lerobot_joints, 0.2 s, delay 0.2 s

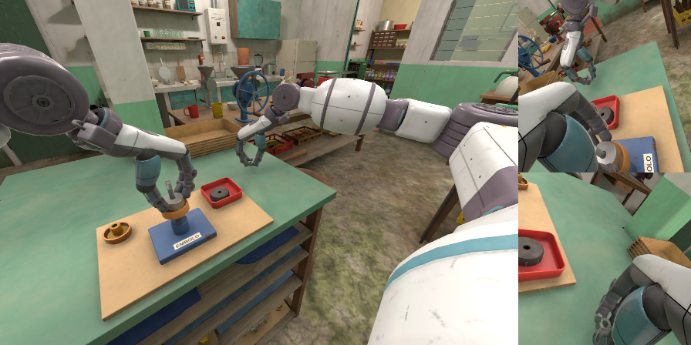R joints -27 92 68 104 101 -59 -16, 674 -523 54, 0 0 -100, 87 50 0, 10, tips 22 41 153, 30 74 154, 6 70 155. L joints 127 21 -75 111 87 -68 16, 588 -195 133, 0 1 -100, -23 97 1, 32, tips 22 -30 153, 30 -83 154, 6 -83 155. Torso joints 281. Base. Camera 237 -68 392, 56 -64 -52, -75 -66 0
{"right_j1.pos": -26.9, "right_j2.pos": 92.2, "right_j3.pos": 68.0, "right_j4.pos": 104.4, "right_j5.pos": 101.5, "right_j6.pos": -58.6, "right_j7.pos": -15.9, "right_grip.pos": 9, "right_thumb_x.pos": 21.7, "right_thumb_y.pos": 41.4, "right_thumb_z.pos": 152.7, "right_index_x.pos": 30.0, "right_index_y.pos": 74.0, "right_index_z.pos": 154.1, "right_middle_x.pos": 6.1, "right_middle_y.pos": 70.2, "right_middle_z.pos": 154.9, "left_j1.pos": 127.4, "left_j2.pos": 20.9, "left_j3.pos": -75.2, "left_j4.pos": 111.5, "left_j5.pos": 87.3, "left_j6.pos": -68.3, "left_j7.pos": 15.6, "left_grip.pos": 27, "left_thumb_x.pos": 21.9, "left_thumb_y.pos": -30.5, "left_thumb_z.pos": 153.2, "left_index_x.pos": 29.9, "left_index_y.pos": -82.5, "left_index_z.pos": 154.4, "left_middle_x.pos": 5.7, "left_middle_y.pos": -83.4, "left_middle_z.pos": 154.9, "t1.pos": 280.8, "forward.pos": 0.0, "left.pos": 0.0, "turn_left.pos": 0.0}

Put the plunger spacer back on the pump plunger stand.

{"right_j1.pos": -26.9, "right_j2.pos": 92.2, "right_j3.pos": 68.0, "right_j4.pos": 104.4, "right_j5.pos": 101.5, "right_j6.pos": -58.6, "right_j7.pos": -15.9, "right_grip.pos": 0, "right_thumb_x.pos": 25.4, "right_thumb_y.pos": 56.2, "right_thumb_z.pos": 148.6, "right_index_x.pos": 29.4, "right_index_y.pos": 62.8, "right_index_z.pos": 150.3, "right_middle_x.pos": 6.2, "right_middle_y.pos": 67.8, "right_middle_z.pos": 154.4, "left_j1.pos": 127.5, "left_j2.pos": 20.9, "left_j3.pos": -75.2, "left_j4.pos": 111.5, "left_j5.pos": 87.4, "left_j6.pos": -68.3, "left_j7.pos": 15.6, "left_grip.pos": 28, "left_thumb_x.pos": 21.9, "left_thumb_y.pos": -29.4, "left_thumb_z.pos": 153.2, "left_index_x.pos": 29.9, "left_index_y.pos": -83.5, "left_index_z.pos": 154.4, "left_middle_x.pos": 5.6, "left_middle_y.pos": -84.4, "left_middle_z.pos": 154.9, "t1.pos": 280.8, "forward.pos": 0.0, "left.pos": 0.0, "turn_left.pos": 0.0}
